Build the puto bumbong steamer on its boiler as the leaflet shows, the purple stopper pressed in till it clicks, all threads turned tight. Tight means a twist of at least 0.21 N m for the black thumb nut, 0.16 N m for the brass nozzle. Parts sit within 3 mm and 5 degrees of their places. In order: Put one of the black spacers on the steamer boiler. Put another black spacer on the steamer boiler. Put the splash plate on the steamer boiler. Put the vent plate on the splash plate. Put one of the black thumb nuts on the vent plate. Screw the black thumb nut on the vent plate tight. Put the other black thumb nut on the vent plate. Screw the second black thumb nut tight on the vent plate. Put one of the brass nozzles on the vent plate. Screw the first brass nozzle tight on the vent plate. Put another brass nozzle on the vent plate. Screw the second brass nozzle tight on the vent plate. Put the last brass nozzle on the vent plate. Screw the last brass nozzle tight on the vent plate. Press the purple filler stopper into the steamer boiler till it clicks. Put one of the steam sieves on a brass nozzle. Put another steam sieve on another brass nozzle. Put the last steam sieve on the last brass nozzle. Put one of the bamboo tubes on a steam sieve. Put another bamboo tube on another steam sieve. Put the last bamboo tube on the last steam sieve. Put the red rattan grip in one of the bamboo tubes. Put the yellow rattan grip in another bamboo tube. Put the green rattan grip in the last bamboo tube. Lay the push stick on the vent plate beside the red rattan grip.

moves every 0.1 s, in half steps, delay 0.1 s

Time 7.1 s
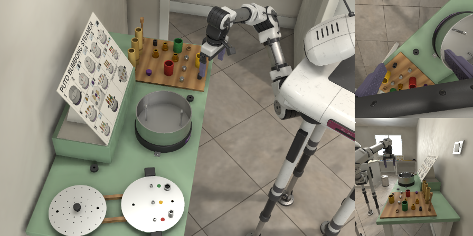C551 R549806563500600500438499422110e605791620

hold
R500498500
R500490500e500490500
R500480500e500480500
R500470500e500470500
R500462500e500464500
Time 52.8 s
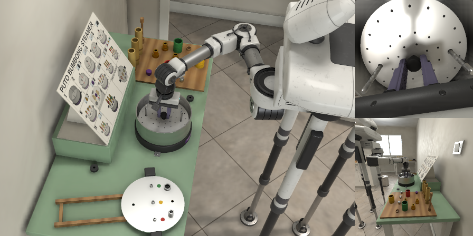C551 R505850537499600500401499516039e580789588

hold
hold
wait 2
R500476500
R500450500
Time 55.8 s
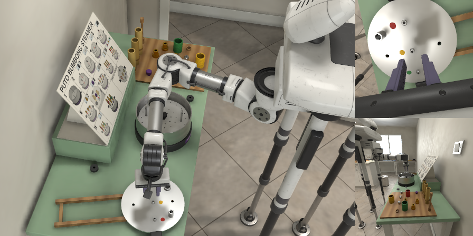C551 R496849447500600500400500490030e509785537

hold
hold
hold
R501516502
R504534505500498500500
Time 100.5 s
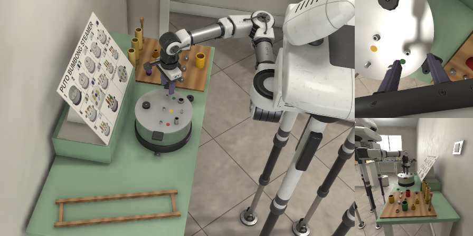C551 R510831559499600500435499576049e598776589

R546506540500416500500e560524495
R546506540502416499500
R546508540502416499500
R542518537500422500500
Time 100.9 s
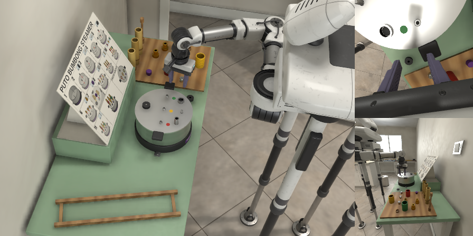C551 R521833568499600500403499523049e611781587

R539530534500428500500
R534546530500436500500
R530560525500446500500
R523568520500458500500
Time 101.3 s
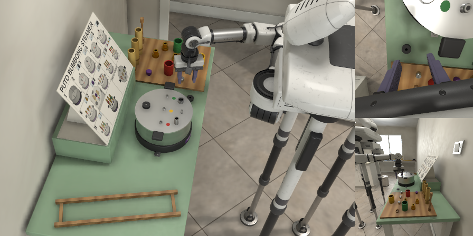C551 R529841575499600500404499473049e621787584

R519570515502466499500
R515566513502474499500
R511558508500482500500
R504544505500490500500e509526496
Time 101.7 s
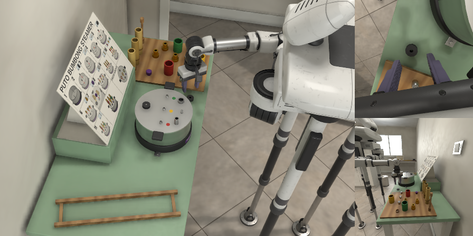C551 R533855578500600500413499451049e624793583

R502532504
R501516502
hold
hold
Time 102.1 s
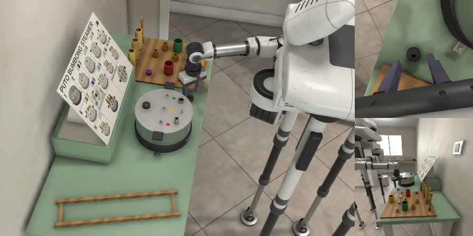C551 R533861579500600500414500448049e624796582

hold
hold
R500522500
R502544499
R501546502
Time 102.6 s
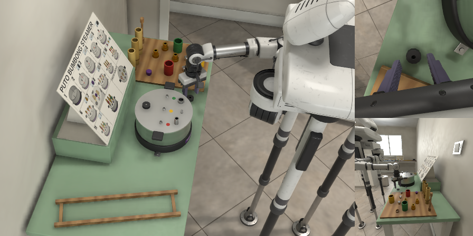C551 R533866579500600500414500448049e624798582

R501532502
R500518500
hold
hold
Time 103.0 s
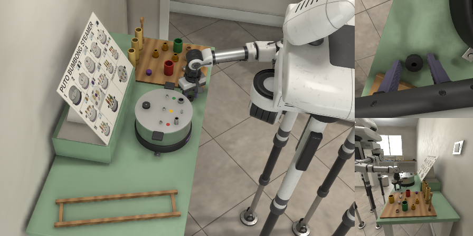C551 R533870579500600500414500448049e624800582

R500498500501498502460
R500498500500498500460
R500500500500500500460
R500500500500500500460
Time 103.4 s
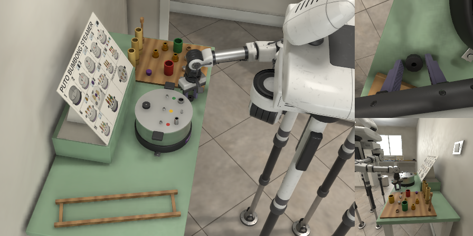C551 R533870579499600500415499448032e624800582

R500500500500500500490
R500500500500500500490
R500500500500500500490
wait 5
R500476500
R501448497500498500500e501480502
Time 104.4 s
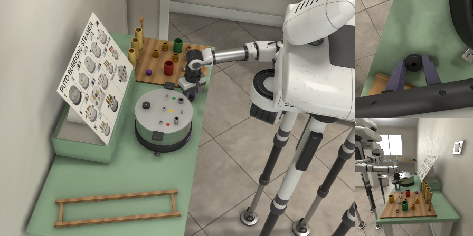C551 R533868579499600500415499448031e624799582

R498430487500490500500e502472504
R495424476500478500500e496462506
R491416462500466500500e488458508
R489412454500460500500
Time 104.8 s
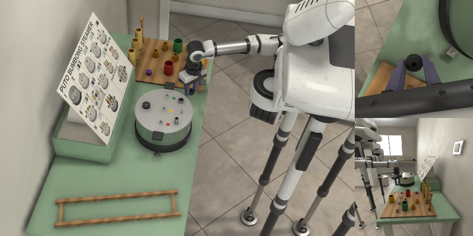C551 R532852574499600500424499435031e623791583

R487412451500456500500
R486416449499454498500
R487434446499452498500
R486456444500450500500
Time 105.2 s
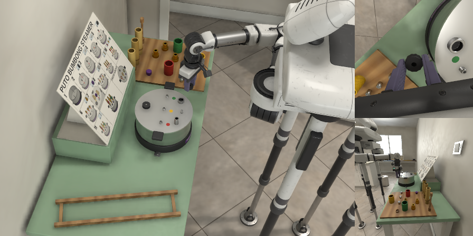C551 R529834563499600500450500413031e618782585

R484466439500444500500
R482470431500438500500
R483472428500438500500
R483472433500440500500
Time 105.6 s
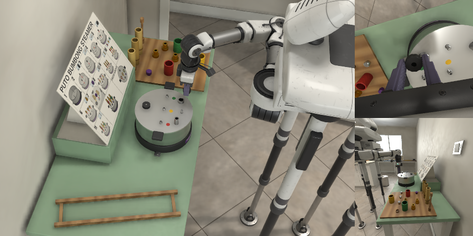C551 R526827548499600500492500400031e607779588

R485476441500446500500
R488482448499454498500
R491490458500464500500
R493498468498470501500
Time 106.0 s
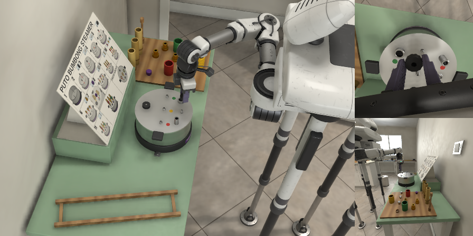C551 R523823537499600500527501404031e597777589

R494510478498480501500
R497518488500490500500
R498514496
hold
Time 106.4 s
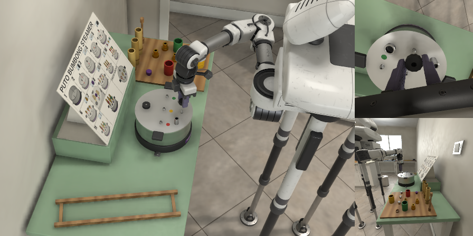C551 R522826534499600500536500407031e594778589

R500500500
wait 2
R500520500
R500540500
R500540500
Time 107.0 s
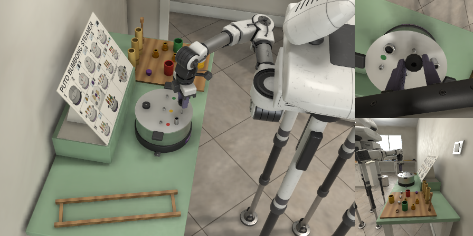C551 R522829534499600500536500407031e594781589

R500530500
R502524499
R500520500
R500518500
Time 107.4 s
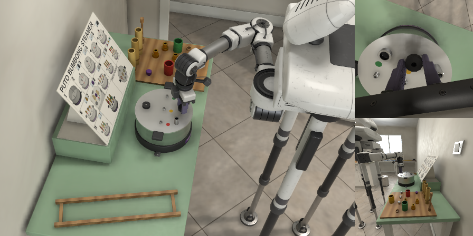C551 R522835534499600500536500407031e594783589

R500516500
hold
hold
hold
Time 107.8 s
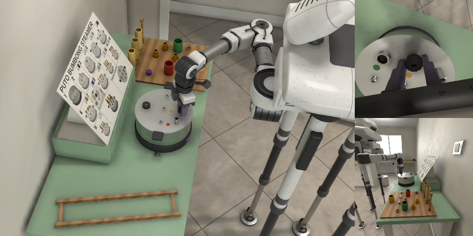C551 R522837534499600500536500407031e594784589

R499504498498544501500
R499504498498590501500
R499504498497608499500e503498501
R499504498497610499500
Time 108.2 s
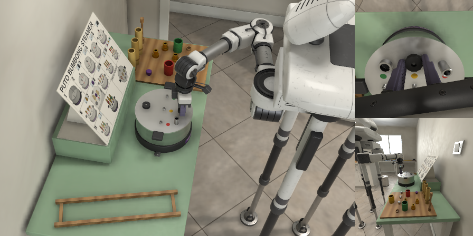C551 R522838534499600500485500401031e594783589

R499502498497610499500
R499502498497610499500
R499502498498610501500
R499502498498610501500
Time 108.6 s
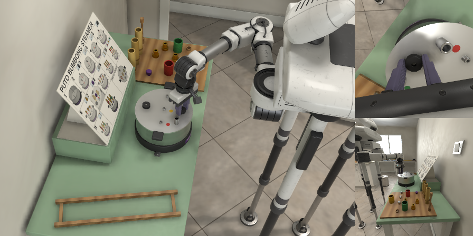C551 R522838534499600501418500443031e594781589

R499502498498610501500
R499502498498610501500
R497502499498610501500
R497502499498610501500e502498499
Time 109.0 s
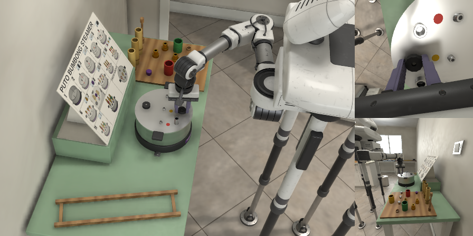C551 R522838534500600500402500520031e594778589

R497502499498610501500
R497502499498610501500
R498502501498610501500
R498502501498610501500
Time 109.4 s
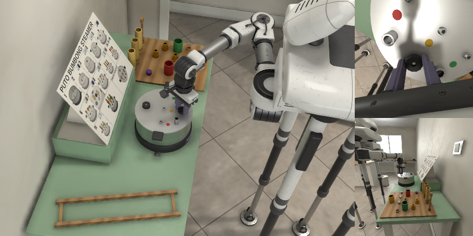C551 R522838534500600500447500585031e594776589

R498502501498610501500
R498502501498610501500e504492498
R500502500500610500500
R500502500500610500500
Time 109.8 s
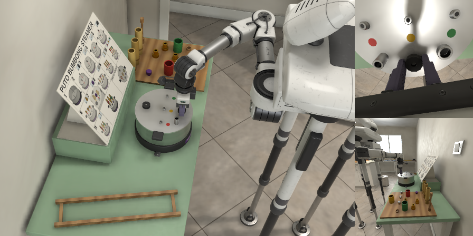C551 R522838534500600500525500597031e594772588

R500502500498610501500
R500502500498610501500
R500502500498610501500
R500502500498610501500e503486496
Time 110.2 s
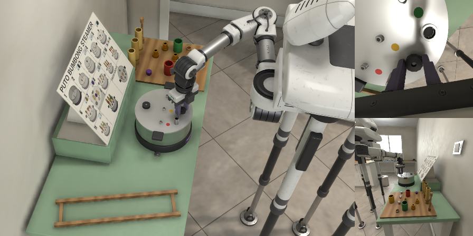C551 R522838534499600500588501548031e595768587

R500502500498610501500
R502502499498608501500
R502502499498608501500
R502502499498602501510e502484495
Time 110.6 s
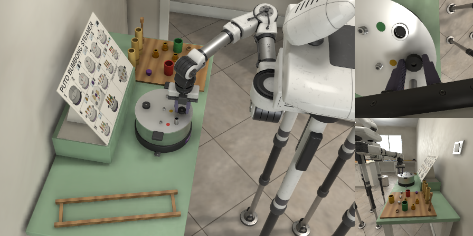C551 R522838534499600500595501469031e595763586

R502502499498564501500
R502502499500524500500
hold
R500500500500492500500
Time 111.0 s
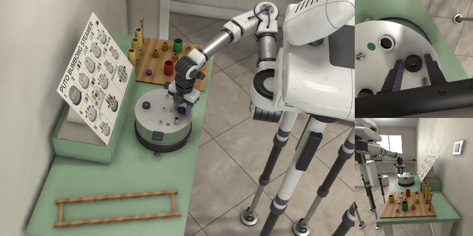C551 R522838534499600500582501443041e595762586

R498500501498454501500
R498498501500416500500
R500500500500398500500e501526506
R500500500500394500500
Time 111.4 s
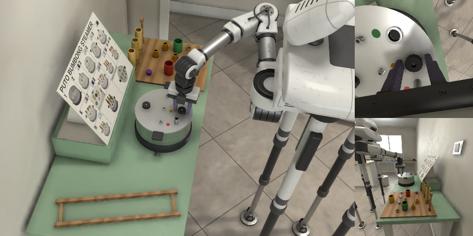C551 R522838534500600500600500491041e595765587

R500500500501394502500
R500500500501394502500
R500500500500394500500
R500500500500394500500
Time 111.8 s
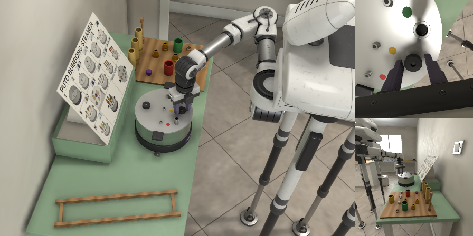C551 R522838534499600499576501565041e595769588

R499500498501394502500
R499500498501394502500e500522504
R500500500500394500500
R500502500502394499500
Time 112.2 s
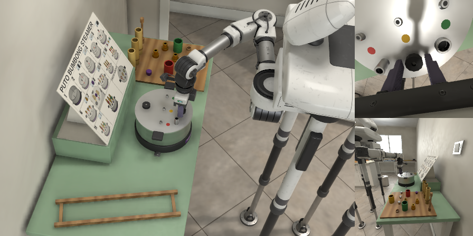C551 R522838534499600499507501600041e595774588

R498502501501394502500
R500500500501394502500
R500500500500396500500
R500500500500396500500e496518500
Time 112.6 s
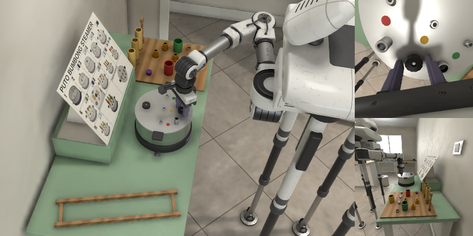C551 R522838534499600500435500576041e595776589

R500500500500394500500
R500500500501394502500
R500500500501394502500
R500500500500394500500
